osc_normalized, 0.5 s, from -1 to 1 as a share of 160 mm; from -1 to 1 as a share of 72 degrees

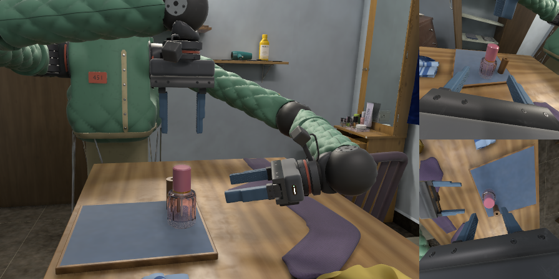R 846 181 207, -1 0 -100, -9 -100 0, 53. L 881 276 96, -34 -91 -22, -94 34 0, 83. Base. Camera 1465 104 324, -95 20 -22, 20 98 2

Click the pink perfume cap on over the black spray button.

done
